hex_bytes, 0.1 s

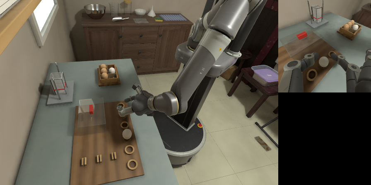R -31 572 538, -67 57 47, 56 -2 83, 39, tips 0 -32 176, 30 124 157, 0 30 178, -30 125 157. Base. Camera 676, 5 67 74, 100 -7 0

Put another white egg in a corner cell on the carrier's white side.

7C280382F800800800BD8800800800800800800800800800800800800800800800
